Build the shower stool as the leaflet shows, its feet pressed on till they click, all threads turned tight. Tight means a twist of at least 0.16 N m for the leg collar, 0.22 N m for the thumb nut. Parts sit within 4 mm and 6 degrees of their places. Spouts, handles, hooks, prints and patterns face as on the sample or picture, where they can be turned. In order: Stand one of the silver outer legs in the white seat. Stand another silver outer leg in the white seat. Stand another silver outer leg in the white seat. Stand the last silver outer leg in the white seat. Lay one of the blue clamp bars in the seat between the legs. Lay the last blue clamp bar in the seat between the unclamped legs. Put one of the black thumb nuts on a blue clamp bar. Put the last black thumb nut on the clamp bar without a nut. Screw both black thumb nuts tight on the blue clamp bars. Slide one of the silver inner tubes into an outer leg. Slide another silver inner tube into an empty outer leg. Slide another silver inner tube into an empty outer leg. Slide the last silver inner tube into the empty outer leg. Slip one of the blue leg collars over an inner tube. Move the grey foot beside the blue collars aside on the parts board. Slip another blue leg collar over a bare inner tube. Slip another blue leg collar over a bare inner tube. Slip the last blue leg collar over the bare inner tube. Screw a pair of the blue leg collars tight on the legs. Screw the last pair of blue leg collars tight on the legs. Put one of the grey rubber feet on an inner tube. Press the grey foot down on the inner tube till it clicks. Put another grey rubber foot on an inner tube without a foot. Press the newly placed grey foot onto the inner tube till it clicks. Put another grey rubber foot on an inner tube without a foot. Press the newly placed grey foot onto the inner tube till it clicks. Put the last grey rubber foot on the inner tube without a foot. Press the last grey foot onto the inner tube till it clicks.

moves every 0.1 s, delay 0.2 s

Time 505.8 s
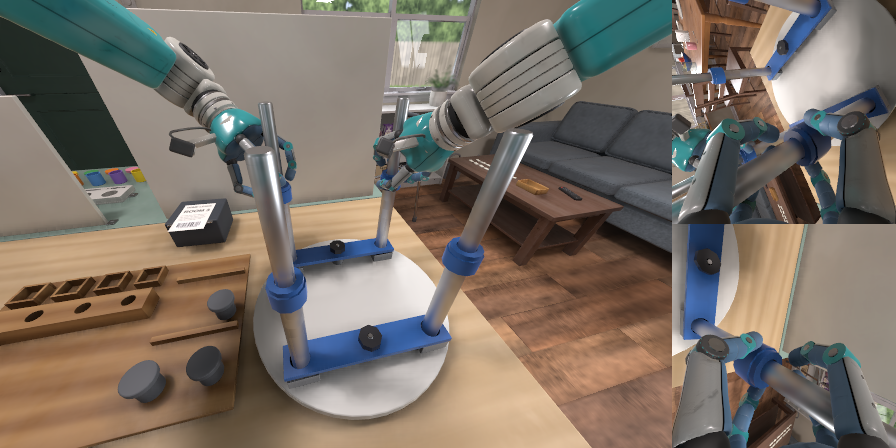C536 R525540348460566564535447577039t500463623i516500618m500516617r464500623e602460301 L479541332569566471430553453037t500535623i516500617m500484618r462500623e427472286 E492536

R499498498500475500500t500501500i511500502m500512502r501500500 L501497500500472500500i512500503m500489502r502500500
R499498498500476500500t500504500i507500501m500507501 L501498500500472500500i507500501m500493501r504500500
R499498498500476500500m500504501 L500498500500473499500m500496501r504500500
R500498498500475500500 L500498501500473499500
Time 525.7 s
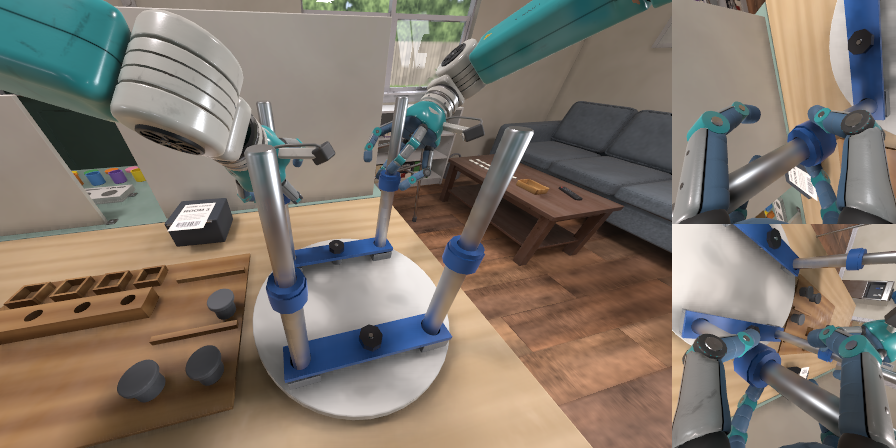C536 R524540344442566451419446523064t500461623i538500623m500539623r461500624e577476307 L477541336501566575570553452064t500539623i538500623m500462623r461500624e410480282 E492536

hold
R500498500t500504500i496500501m500495500r505500500 L500498499500501500500t500496500i496500500m500504500r505500500
R499498500500502500500t500509500i492500501m500492500r509500500 L500498498500502500500t500491500i492500500m500508500r508500500
Rt500505499i493500499m500493498r508500498 Lt500495499i493500499m500507499r507500498
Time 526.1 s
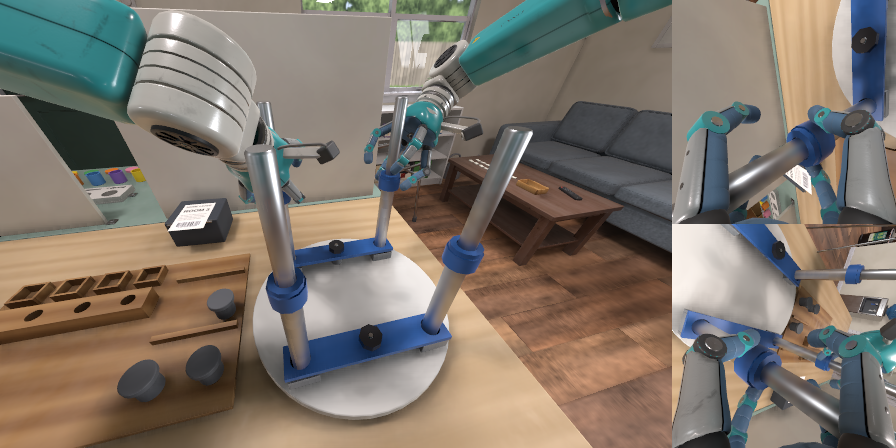C536 R524540343444566450418446522064t500461623i538500623m500539623r461500624e576476307 L477541336500566575570554454064t500539623i538500623m500462623r461500624e410480282 E492536

R500498499500503500500t500510498i486500496m500485496r515500496 L501498498500502500500t500492498i487500497m500513497r514500496
R500498499500508500500t500514495i481500493m500480493r522500492 L501498499500504500500t500488495i482500493m500518493r522500492
R500498499500514500500t500515495i483500494m500483494r522500492 L501497499500505500500t500487496i484500494m500516494e495496499
R500497499500518500500t500517494i487500495m500487495r523500491 L501496499501506500500t500484495i486500495m500513495r524500492e495495499
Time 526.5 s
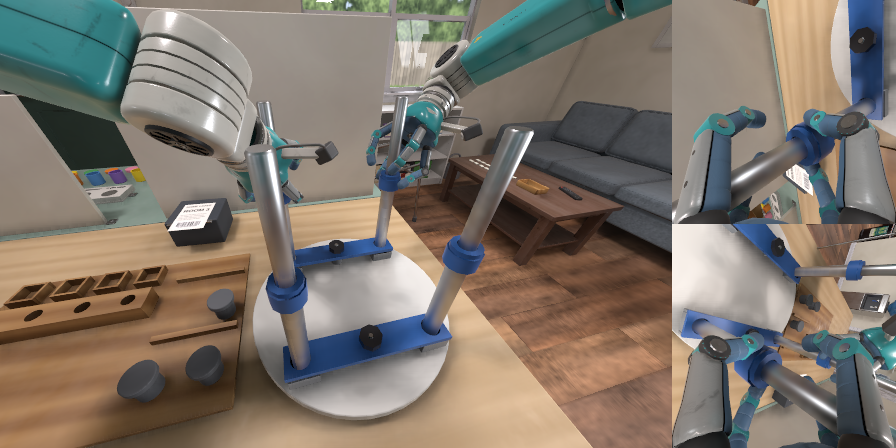C536 R524541344442566452419447524050t500466623i530500622m500529622r466500623e578476307 L477541335501566575569554452050t500533623i530500622m500470622r465500623e409479282 E492536

R500497499500518500500t500517495i494500498m500494498r523500492 L501496499501506500500i493500498m500507498e495494499
R500497499500518500500 L501496499501506500500i497500500m500503500
R500497499500518500500t500516495i500500501m500500501 L501496499500506500500
R500497499500518500500 L500496499500506500500
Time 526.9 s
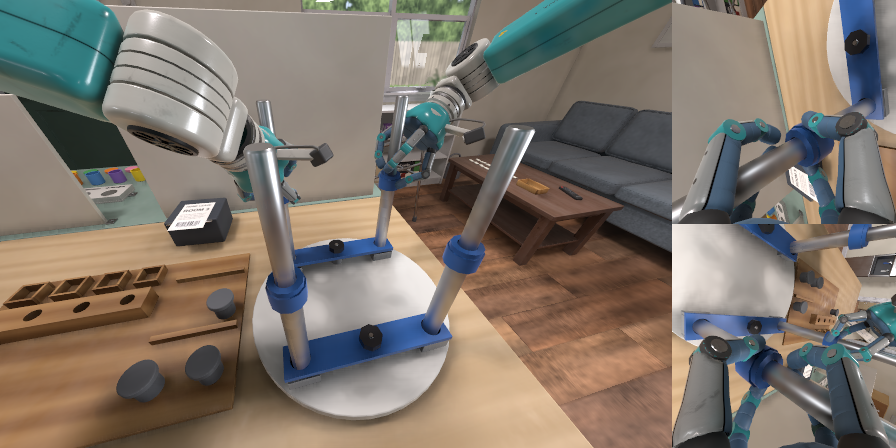C536 R523541344433566466427447542030t500468623i512500616m500512616r468500623e589470305 L477541335508566575565554446031t500531622i512500616m500487616r467500623e407478281 E492536

R499497499500518500500 L500496498500506499500
R499497499500518500500 L500496498501506500500
R500497499500518500500 L500497499501506500500
R500497499500517500500 L501497499500506500500
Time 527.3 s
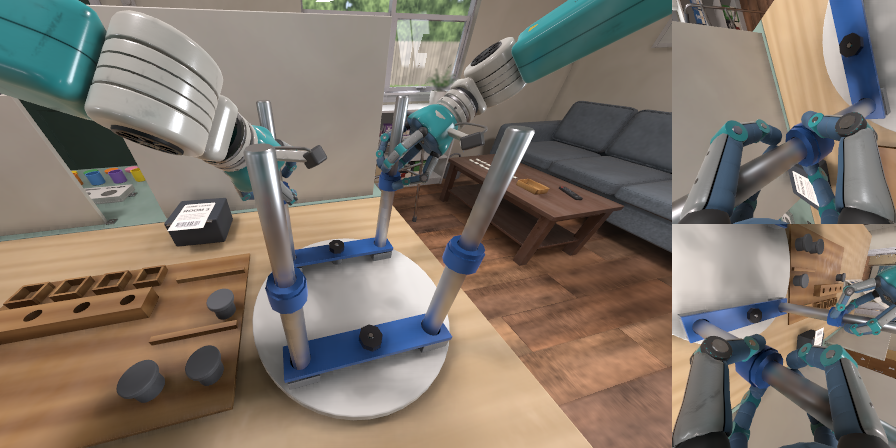C536 R523541345426566488443447562030t500468623i512500617m500512617r468500623e599464302 L477541335515566574560553440030t500531623i512500617m500488617r467500623e404477280 E492536

R500497499500517500500 L500496498500506500500
R499497499500518500500 L500496498500506500500
R499497499501518500500 L500497498500506500500
R500497499501518500500 L501496499500506500500
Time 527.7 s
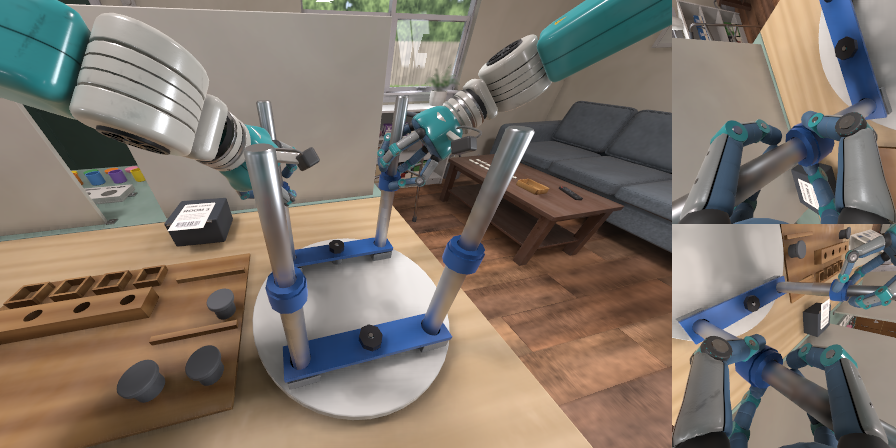C536 R523541346425566505458447574031t500468623i512500617m500512617r468500623e603461300 L477541335521566573555554436030t500531623i512500617m500488617r467500623e402476279 E492536

R500498499500518500500 L501496499500506500500
R500498499500518500500 L501496498500506500500
R500497499500516500500 L500496498500506500500
R500497499500510500500
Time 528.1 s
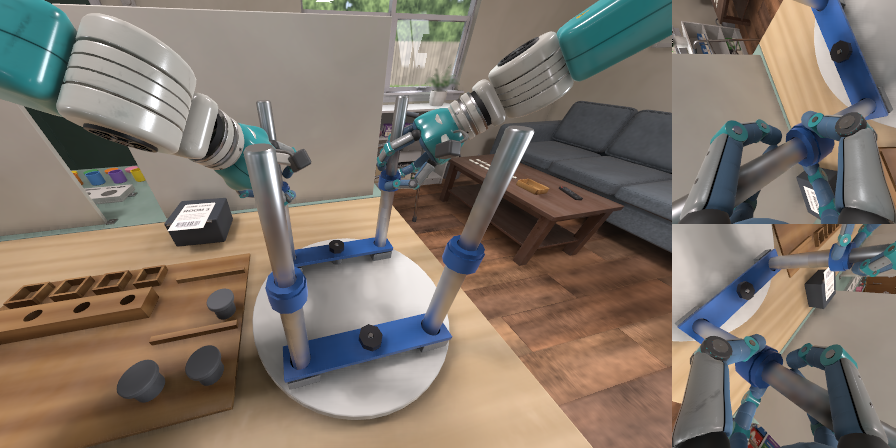C536 R523541346429566525480447582030t500468623i512500617m500512617r468500623e606458299 L478541335527566570549553431030t500531623i512500617m500488617r467500623e400475279 E492536

hold
hold
R500498499500507500500 L500497498501508500500e497492499
R500498499500515500500 L501497498501516500500
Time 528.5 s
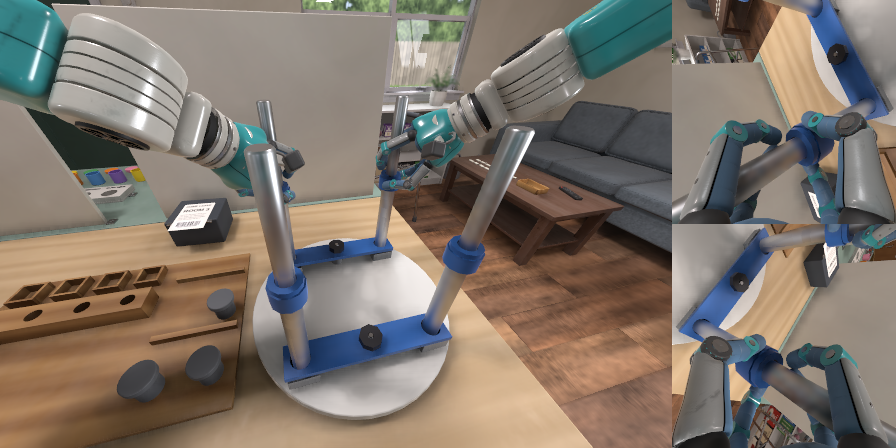C536 R523541347434566536493447584031t500468623i512500617m500512617r468500623e606457298 L478541335531566569545553429030t500531623i512500617m500488617r467500623e399474278 E492536

R500498499500519500500 L501497498500519500500
R500498499501519500500 L501497498500519500500
R500498499501519500500 L501497497500519500500
R500498499500518500500 L501496497500518501500
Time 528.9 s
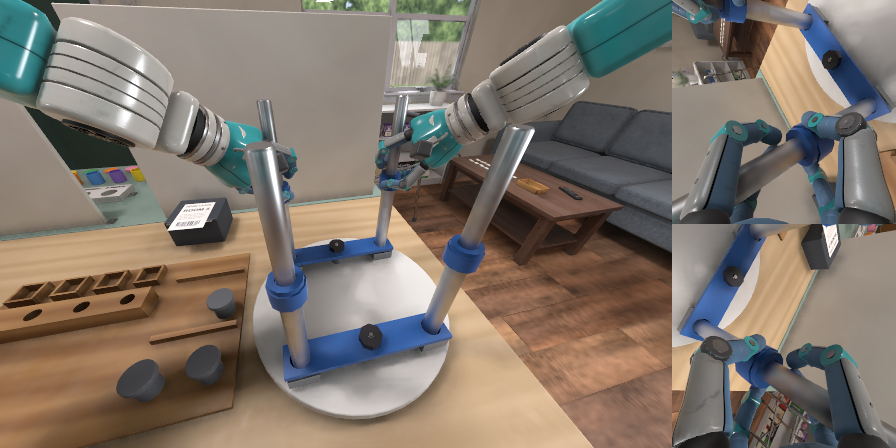C536 R524540347441566547508447584031t500468623i512500617m500512617r468500623e605457299 L478541335543565562532554422030t500531623i512500617m500488617r467500623e397470277 E492536

R500498499500511500500 L500496497500511500500
hold
hold
R500498499500504500500 L501497497500508501500
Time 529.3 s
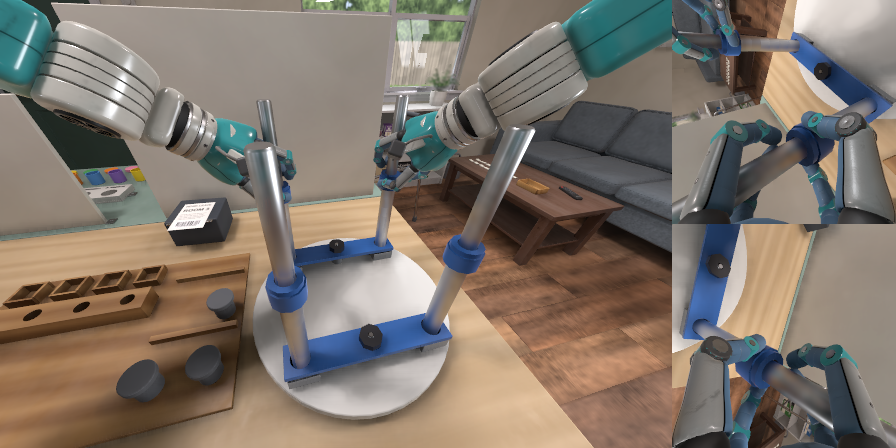C536 R524540348454566560527446580030t500468623i512500617m500512617r468500623e603459300 L479541334556565551513554417030t500531623i512500617m500488617r467500623e397465277 E492536

R501498499500507500500 L502497497500516501500r524499492
R501498499500509500500 L501497497499519500500r524499492
R501498499500509500500 L501497497499519500500r524499492
R500498499500509500500 L501497496500519500500r525498492
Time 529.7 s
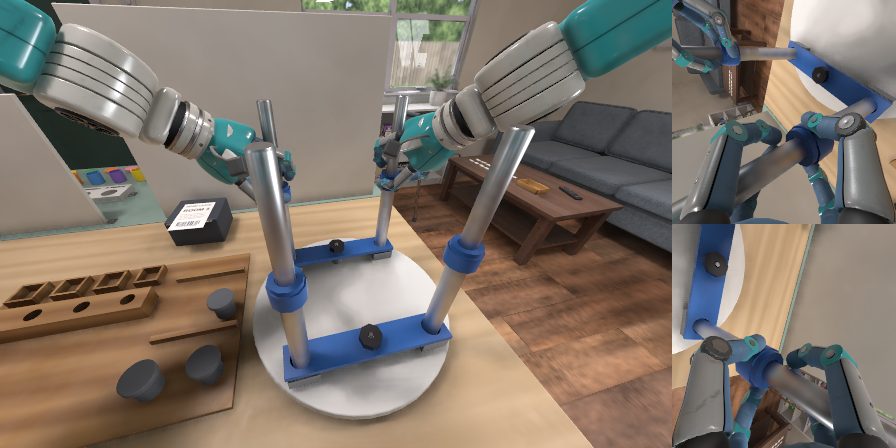C536 R524540348457566562531447579031t500468623i512500617m500512617r468500623e603459300 L479541334561566544503554416030t500531623i512500617m500488617r466500623e399462278 E492536

R500498499501508500500 L501497496500518500500r525498492
L501497496499512500500r525498491
Lt500487495r525498491
Lr525498491
